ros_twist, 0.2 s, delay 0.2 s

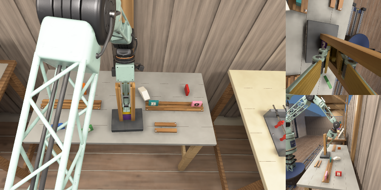R 763 -160 148, -44 -1 -90, -90 -4 44, 17. Base. Camera 232 -202 1017, 57 -4 -82, -2 -100 4

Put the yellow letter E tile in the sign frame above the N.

twist: {linear: {x: 0.000, y: 0.000, z: -0.012}, angular: {x: -0.04, y: 0.00, z: 0.00}}
gripper: {position: 0.044}
cmd_vel: {linear: {x: 0.000, y: 0.000}, angular: {z: 0.00}}
